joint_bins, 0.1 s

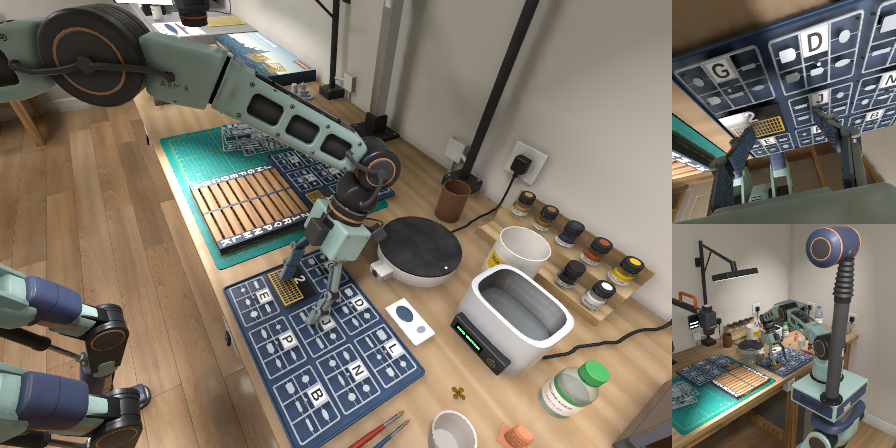R joints 20 79 -7 42 -3 85 -22, 531 -258 816, -46 0 -89, 0 -100 0, 99. Torso joints 398. Base. Camera 372 -588 1338, 41 60 -68, 85 -52 6

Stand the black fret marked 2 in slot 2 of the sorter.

128 128 128 128 128 128 128 183 128 128 128 128
